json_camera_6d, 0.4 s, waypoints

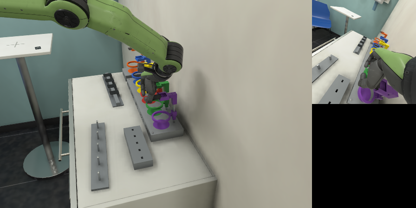R -38 -17 891, -18 85 49, -28 -52 81, 12, tips 18 28 106, 17 65 108, 6 44 74, -10 40 66. Base. Camera 602, 0 -84 -54
{"arm": {"position": [-0.038, -0.017, 0.891], "rotation": [-0.942, -0.009, -0.336, -0.282, -0.520, 0.806], "gripper": 0.012, "thumb": [0.018, 0.028, 0.106], "index": [0.017, 0.065, 0.108], "middle": [0.006, 0.044, 0.074], "ring": [-0.010, 0.040, 0.066]}, "base": [0.000, 0.000, 0.000]}

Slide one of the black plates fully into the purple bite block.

{"arm": {"position": [-0.028, -0.024, 0.891], "rotation": [-0.947, 0.015, -0.322, -0.282, -0.522, 0.805], "gripper": 0.009, "thumb": [0.018, 0.029, 0.106], "index": [0.017, 0.064, 0.108], "middle": [0.006, 0.044, 0.075], "ring": [-0.011, 0.040, 0.066]}, "base": [0.000, 0.000, 0.000]}
